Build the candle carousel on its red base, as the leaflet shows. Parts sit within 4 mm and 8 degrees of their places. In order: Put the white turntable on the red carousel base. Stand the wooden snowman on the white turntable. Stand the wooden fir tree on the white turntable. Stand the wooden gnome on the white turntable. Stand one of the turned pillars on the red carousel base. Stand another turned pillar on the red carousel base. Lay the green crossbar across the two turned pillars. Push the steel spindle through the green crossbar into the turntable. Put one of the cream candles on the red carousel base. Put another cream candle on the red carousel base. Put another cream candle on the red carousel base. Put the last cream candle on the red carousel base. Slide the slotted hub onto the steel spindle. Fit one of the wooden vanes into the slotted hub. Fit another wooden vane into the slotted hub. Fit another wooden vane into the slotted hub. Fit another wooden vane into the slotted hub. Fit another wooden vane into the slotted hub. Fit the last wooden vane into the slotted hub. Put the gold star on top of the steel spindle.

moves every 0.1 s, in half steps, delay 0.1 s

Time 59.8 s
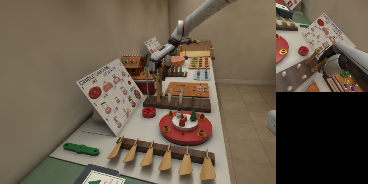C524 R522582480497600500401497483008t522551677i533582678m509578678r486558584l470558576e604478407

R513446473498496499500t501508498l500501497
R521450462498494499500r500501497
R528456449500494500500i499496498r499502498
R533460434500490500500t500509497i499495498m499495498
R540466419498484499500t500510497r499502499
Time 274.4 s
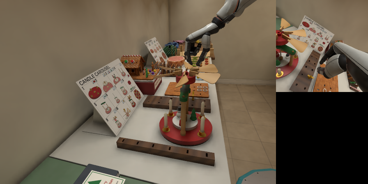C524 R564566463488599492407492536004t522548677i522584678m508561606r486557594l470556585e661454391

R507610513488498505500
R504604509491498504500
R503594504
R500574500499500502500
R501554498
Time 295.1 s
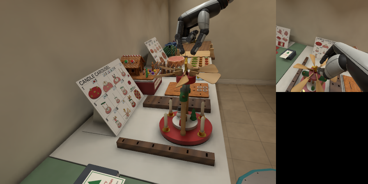C524 R542533417476591466410493543013t521542676i522590678m509562605r486557593l470555585e675453377

R533504550t500486500i500514500
R532506547
R534508548
R531508549
R531508549
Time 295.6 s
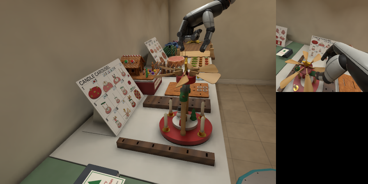C524 R551535430476591466410493543037t521526676i522607678m509562605r486557594l470555585e673453377

R530508546
R531510545
R526508538
R518504527
R511502514
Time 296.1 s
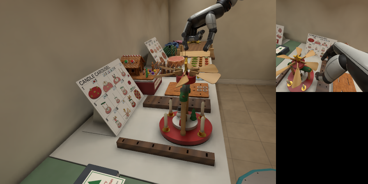C524 R558537442477591466410493543037t521526676i522607678m509562605r486557594l470555585e670453380

R507500508
R503500504
hold
hold
hold
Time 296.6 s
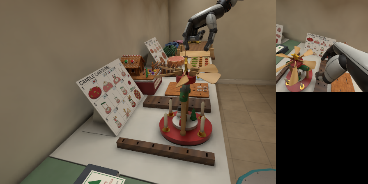C524 R559537444477591466410493543037t521526676i522607678m509562605r486557594l470555585e669453380

hold
hold
hold
hold
hold
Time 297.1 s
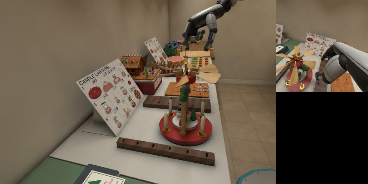C524 R559537444477591466410493543037t521526676i522607678m509562605r486557594l470555585e669453380

hold
hold
hold
hold
hold
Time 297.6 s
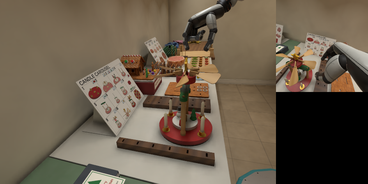C524 R559537444477591466410493543037t521526676i522607678m509562605r486557594l470555585e669453380

done
